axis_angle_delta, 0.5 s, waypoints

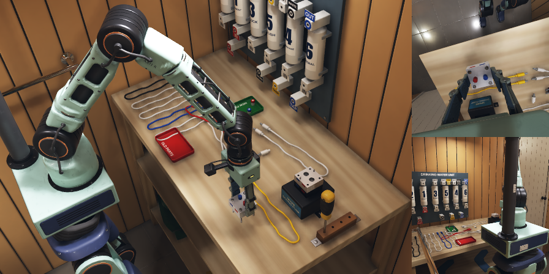R 395 -262 951, 0 0 -100, 0 100 0, 57. Base. Camera -32 -977 2037, 31 64 -70, 86 -50 -9

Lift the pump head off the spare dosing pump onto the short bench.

position: -0.4 0.1 -5.3; rotation: -0.46 0.86 0.20 0.1; gripper: 4.7
base: 0.0 0.0 0.0
